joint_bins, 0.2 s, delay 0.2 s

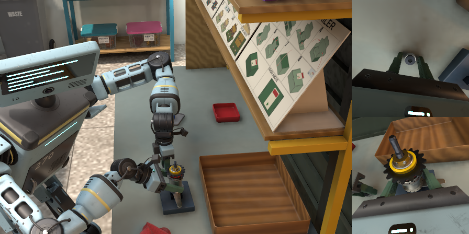R joints 94 16 -70 103 33 -59 -139, 579 98 79, 62 61 -50, 70 -72 -1, 65. L joints 140 48 -118 117 -83 73 108, 458 230 13, 1 0 -100, 69 -72 1, 40. Torso joints 379. Base. Camera 1126 -899 1062, -41 74 -53, 88 47 -1

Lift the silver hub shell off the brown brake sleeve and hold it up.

128 128 128 128 128 128 128 84 128 128 128 128 128 128 128 93 128 128 128 128
